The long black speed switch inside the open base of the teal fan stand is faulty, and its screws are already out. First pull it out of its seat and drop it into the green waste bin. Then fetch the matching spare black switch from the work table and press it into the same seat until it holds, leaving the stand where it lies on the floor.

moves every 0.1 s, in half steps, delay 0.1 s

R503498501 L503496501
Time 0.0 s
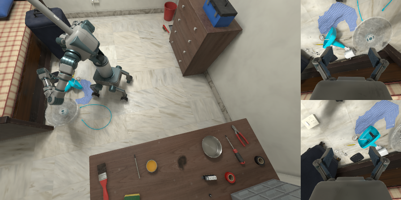C567 R279787505500600500487500401096e306740581 L268788405500600499487499401096e313739340

B502500505
B508500518
L500498500 B516499535
B522499549
B527499560
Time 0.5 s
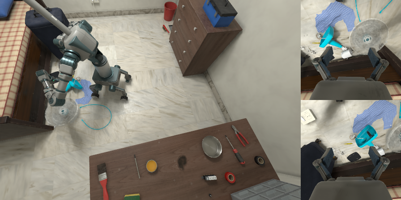C567 R272787498499600500494500400096e296740577 L268788398500600499494499400096e317739337

R500496500 B529500565
B529500565
R502496499 B526500559
B521499548
B514499534
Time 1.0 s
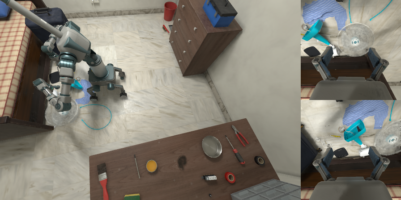C567 R252787472500600500517501402096e258740555 L272788374500600499517499402096e333739326

B507500517
hold
hold
hold
hold
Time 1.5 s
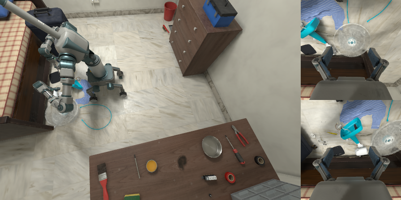C567 R249787467499600500522500402096e249740547 L273788369500600499522499402096e338739323

R503520503496496506460 L493512517503506503483
R508544504491490512460 L486528537506514506500
R510570505489486517460 L480546556509522507500
R510586505487482522462 L474556569512528509500
R511594507485480524500e541532532 L471562574514530510500
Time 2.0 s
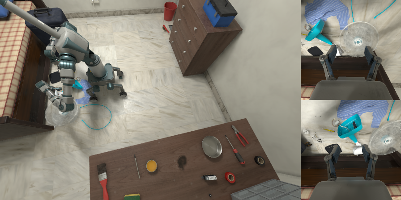C567 R251802467488599492531496405045e255746552 L269798380496600506507507400079e334748329

R513594506484480525500e541528532 L471562574514532510500
R513594506484480525500e544530529 L473562573515532512500
R513594506484480525500e547532524 L471562574515530512500
R513594506484480525500e545532520 L471562572515530512500
R513594506484480525500e546534515 L471562572515530512500
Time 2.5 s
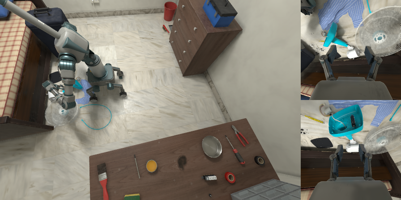C567 R253825468471593477548493412045e264753558 L262814398492598520480518404079e330758337

R513594506484480525500e548536508 L471562572515530512500
R513594506484480525500e548538504 L471560574515530512500
R513592506485482522500e549540495 L471560574515530512500
R512590504486484520500e549542489 L471562572514530510500
R510584503489486517500e546542481 L472562570512528510500
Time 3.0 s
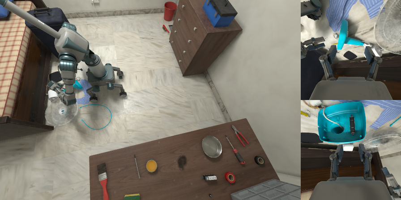C567 R256854469457579457565494424045e280765559 L253834420492592537449529419079e321770353

R510582505491490512500e544542474 L475562566512526510500
R506578504495494508500 L477560561512522509500
R503574503 L480560556509516507500
R501572502 L487562547505510507500
R501568502500500500500 L493560539
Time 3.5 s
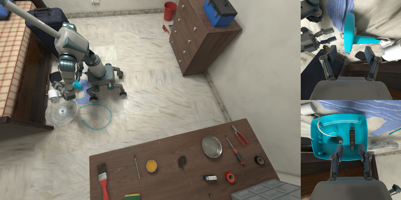C567 R257876469455574451569495428045e291775550 L247851436494588547433531432079e313776369

R503556503e523528458 L498550529
R503540503e515520465 L499536520
R500520500e507510478 L499518509
Re503504490
L500496500500500500500
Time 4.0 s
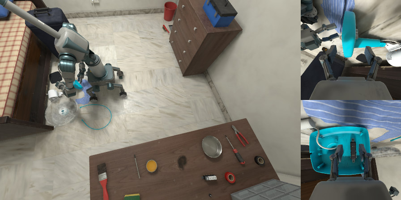C567 R258885469455574450569494428045e295780544 L247860441494588547433531433079e311778376

hold
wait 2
L502496499
R500494500 L501494497
R500492500
hold
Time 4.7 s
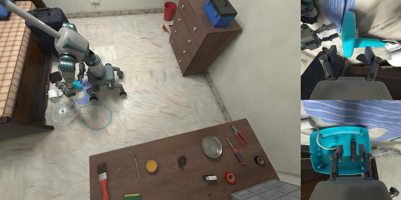C567 R258885469455574451569494428045e295780544 L247860441494588547433531433079e311778376

hold
hold
R486498478501500502500 L504514511501502502500
R470498453501502502500 L504530524501504502500
R467502448 L505536526
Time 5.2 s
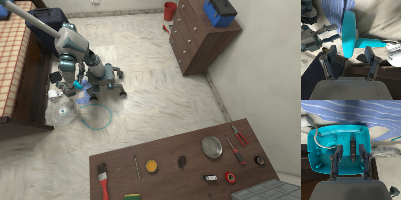C567 R256885466454574451569495428045e295780542 L247862442494588547432531433079e311778377

R468504458501502502500 L501530521
R468508465 L500528517
R472508470 L498524513
R484504485 L499512509498500501500
L501502504
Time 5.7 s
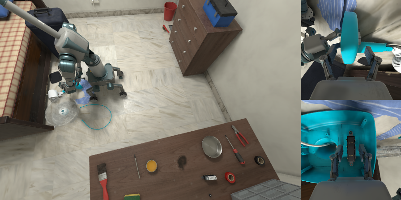C567 R247887456453574451568495427045e292783529 L247871447495588547432531434079e308780387

R500496500
L502496499
R500496500500500500460 L500496500500500500460
R500496500500500500460 L500496500500500500460
R500496500500500500460 L502496499501500502460
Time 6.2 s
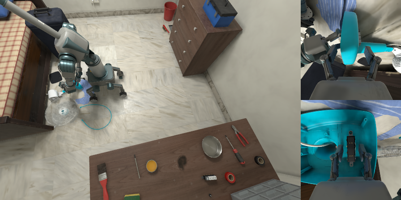C567 R247887456453574451568495427040e292783528 L247871447495588547432531434071e308780388

R502496499500500500467 L502494499501500502460
L501496497500500500460
L500496500500500500490
L500496500500500500490
R503494503 L500496500500500500490
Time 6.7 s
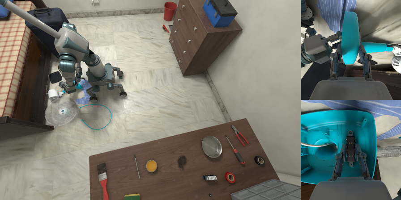C567 R247887456453574451568495427023e292783528 L247871448494588547431530434044e308780388

R505494507
R507492508
R512490509
R515490512
R516490515 L502498499500500500525
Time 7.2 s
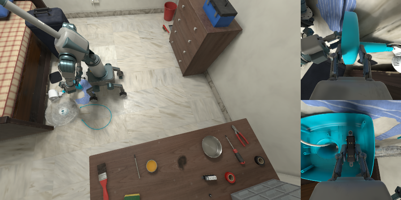C567 R250886458453574451568495427023e292782532 L247871448494588546431530434044e308780388

R518488519e499494522
R521484522
R525482523
R528484526 L501492497
R525486523 L502472489
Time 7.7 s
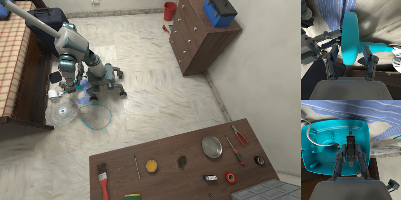C567 R256883464453574452568495427023e294780541 L247871447494588546431530434069e308779388

R519488517 L503456480
L503468484
Re517504500 L502486495502500499500
Re525508499 L502494499502500499489
R511486507501496502500e524502515 L505466490503506501500
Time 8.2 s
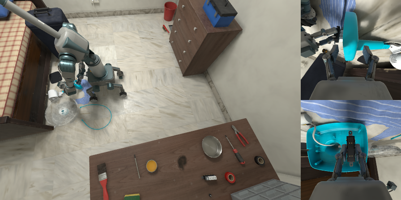C567 R258882467453574451568495427023e296780544 L247865444494588547431530434069e310779382

R520468514499492503500 L513428478504512505500e512486438
R519454512497486503500 L519416482506520511500
R517448505495480504500 L526432501507528512500
R513444500495476504500 L529446515509534514500
R514442497497476503500 L528452520509536514500
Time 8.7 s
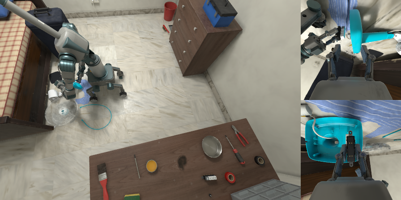C567 R263873469458572445577496436023e298776553 L252850442496586551419527448058e313776369

R512442498497478503500 L529454521509536514500
R512444498495478504500 L526454520509534514500
R512444498495476504500 L526454520510534516500
R514444497495476504500 L528454520510534516500
R515444499495478504500 L528454520507534514500
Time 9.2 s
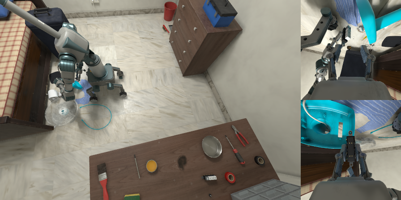C567 R266858469469569435589497454023e290767563 L259838448502581558404517479058e314774363

R515444499495478504500 L526454520507534514500
R512444498495478504500 L526456520510534516500
R512444498495476504500e459460515 L528456520509534514500
R511450500497480503500e462462512 L523460517507530512500
R508460499499484503500 L518468515506524511500
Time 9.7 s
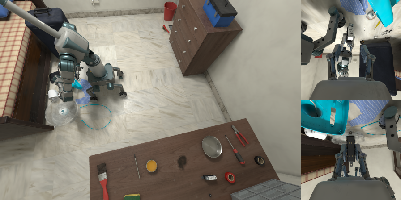C567 R270844469480565427597500474023e283757570 L266826453510578562401504511058e312771360

R506476498498490501500 L513480508504514505500
R502490499 L505490502503506501500
R502496499
hold
hold
L506518517
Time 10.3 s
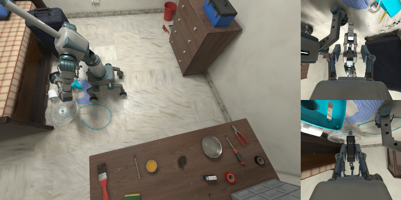C567 R271840469485565425598500480023e279753572 L268823455513576563402500521058e311770360

L512538532
L515542535
L510534528501498502500
L505518515
L502504506
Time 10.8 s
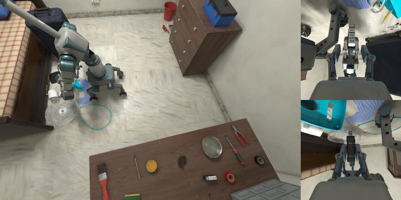C567 R271840469484565425598500480023e279753572 L270832462513576563402500520058e312775367

hold
L502496499500500500460
L502496499500500500460
L501496497500500500460
L502498499500500500460
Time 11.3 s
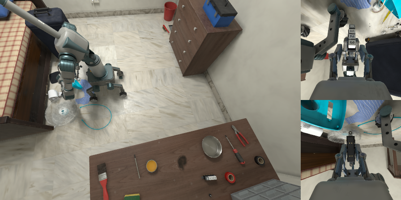C567 R271840469484565425598500480023e279753572 L270833462513576563402500520032e312775367

L502498499
hold
hold
hold
R500496500500500500525
hold
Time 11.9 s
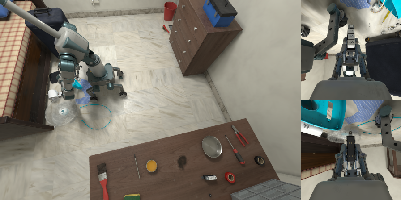C567 R271840468485565425598500480023e279753571 L270833462512576564402500520023e312775367

hold
R502498499
hold
hold
R502492506 L500498494
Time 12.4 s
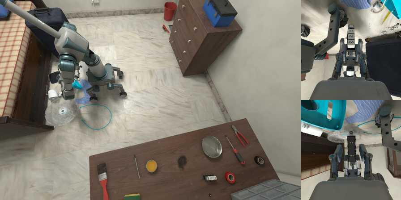C567 R271840469485565425598500480049e279753571 L270833462513576563402500520023e312775367

R504484516 L496498484
R506476523502502499500 L494498466501496502500
R508472529503506497500 L494494441499486504500
R509478526504510492500 L493490422498476505500
R508488516503514490500 L492486412498468507500
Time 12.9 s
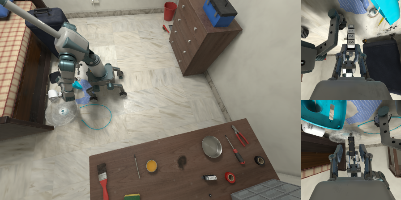C567 R272835474484566427597498477049e280748576 L269833452507577564401498513023e315773361

R506496506505516490500 L493484409498464507500
R505502502507516489500 L493482409498464507500e558470437
R504502501507516489500 L493480409497464510500e556466444
R506504498504516488500 L493482409497462510500
R506504498504516488500 L493482409497462510500
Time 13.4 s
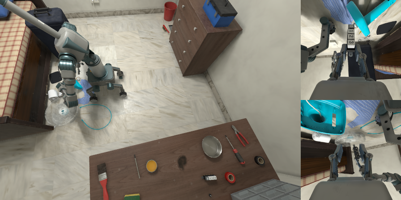C567 R273836476481571433592490462049e279747576 L266828428480578559403490480023e331766344

R506506498507516489500 L493482409496464508500
R506506498507516489500 L492482407496464508500
R506506498506516487500 L492482407499462509500
R505506496506516487500 L493482409497462510500
R505506496507516489500 L493482409496464508500
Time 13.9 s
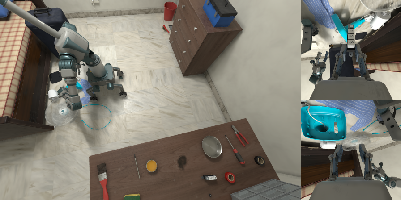C567 R275838475480577440584482448049e278749574 L264824402455577546416482448023e347756334

R505506496505516490500 L493480409496464508500
R506506498504516488500 L494482407497462510500
R506506498506516487500 L494482407497462510500
R505506496507516489500 L494482407497462510500
R503506497507516489500e489510483 L494482407495462508500
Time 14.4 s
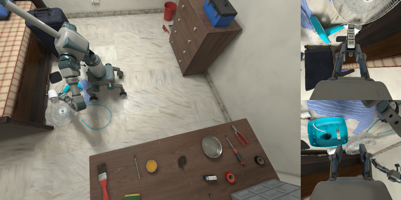C567 R276840474480582447572476435049e278752571 L262819377437573526440475424023e361748330

R504508499507516489500 L494482407495462508500
R506506498504516488500 L494482407496462508500
R506506498504516488500 L496482406496460508500
R504506499505514490500 L496484417496464508500
R503504497505512492500 L497486433496472508500
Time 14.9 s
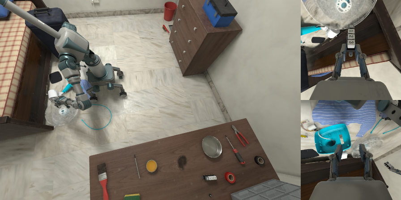C567 R277843473482587454559472424049e276755568 L260815352427569500472469409022e371748334

R504502499502508495500 L499490456498482505500
L500496481498490501500
hold
L501496502
hold
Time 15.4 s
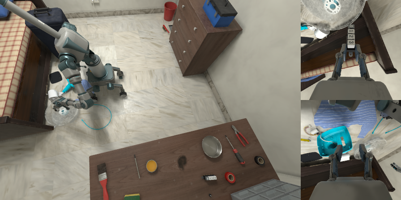C567 R277844473483588456554471421049e276756567 L259813344426567490483467407022e375751337

B497499501
B490497504
B478494509
B466491513
B456489517
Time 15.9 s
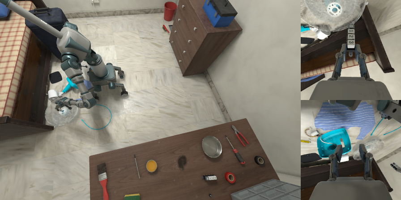C567 R283844475484588456556471422049e279756568 L267814345427567489485468407022e380751339

B449486520
B443484522
B439483524
B437483524
B438483524
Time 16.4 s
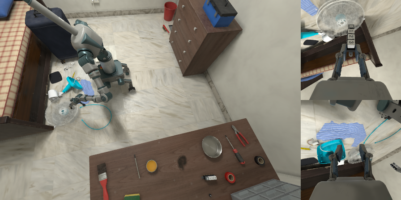C567 R310843483487588455562471427049e297756575 L304813353428567483492467406022e416751355

B441484523
B447486521
B454488518
B462490515
B472493511
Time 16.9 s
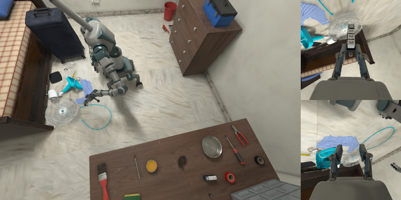C567 R335843493490588454567471432049e316756585 L340813363429567477500467405022e452751375

B484496506
B495499503
B500504505
B500510511
B499517519
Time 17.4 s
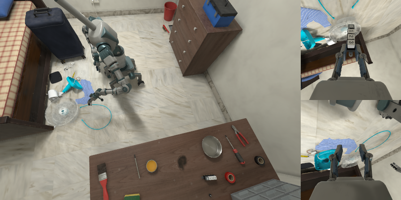C567 R340844494492588453569471434049e320756586 L348813364430567475502467406022e462751381

B498523527
B497529534
B496534540
B496539546
B495543552
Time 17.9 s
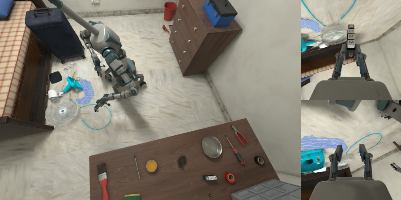C567 R350844471498588453577471443049e319756563 L374813343433567467513467406022e482751374

B494548558
B492553563
B492557568
B491560572
B491563576
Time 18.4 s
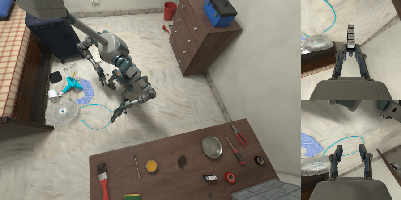C567 R379844427510588454589471465049e326756504 L436813310444567451537468413022e535751367

B490565579
B490567581
B489568582
B489570584
B489570585
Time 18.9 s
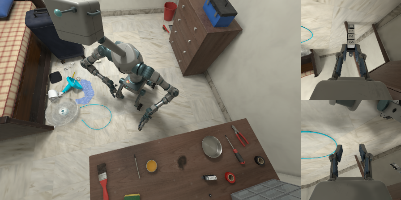C567 R421844390522588458595471490049e346756456 L507813293460567438560468426022e582751374

B489570584
B489569583
B490568582
B490567581
B490565578
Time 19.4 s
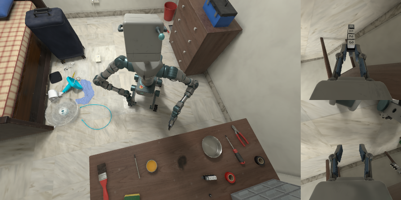C567 R485844363535588468593471523049e397756395 L600813301483567428581468451022e647751406

L499496503 B491562574
B492558570
B492554566
B493551562
B494547556
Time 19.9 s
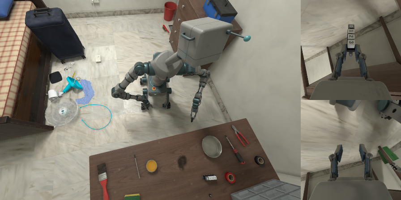C567 R538844358542588478584472546049e444756366 L664813328502567426591468474022e682751442

B495542550
B495536544
R498496501500500500500 B496531538
B497526531
B498520524
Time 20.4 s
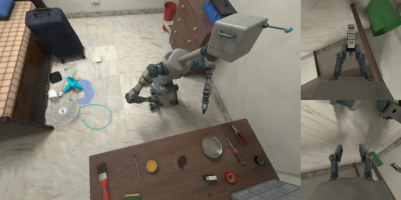C567 R568843361544588485576472558049e472756356 L697813350513567427594468488022e697751463

B499514517
B500508510
B502504503
B508506501
B519513501
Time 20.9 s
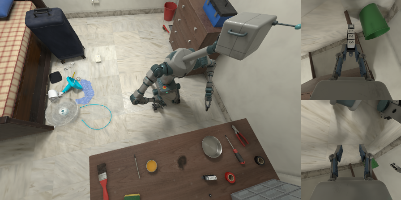C567 R577843363545588487574472562049e484756353 L707813357517567427594467492022e703751473

R502498499 B530521503
B539528504
B546533504
B550535505
B551535505
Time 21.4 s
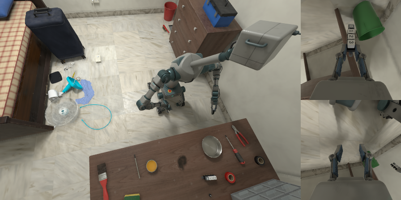C567 R597843348545588487573472563049e501756339 L727813345518567428594467493022e719751462

B550533505
B545531505
B539527504
B530521503
R498498501 B520513502
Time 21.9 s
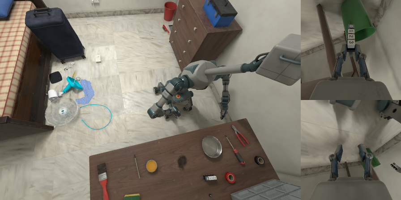C567 R624843330545589488572472564049e531756317 L754814329519567428595468495022e746751444

B509506501
hold
hold
hold
hold
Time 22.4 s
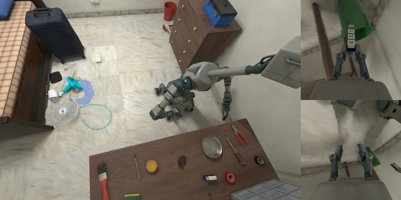C567 R626844328545588488571472564049e533756315 L756813327519567428594467495022e748751442

hold
hold
hold
hold
L506496476
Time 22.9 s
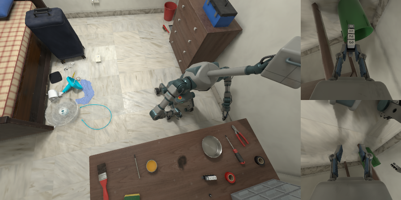C567 R626844328545588488571472564049e534756315 L756814327519567428594468495022e748751442

L516494450
L524492424
L529492409499500503500
L532492401
L534494405
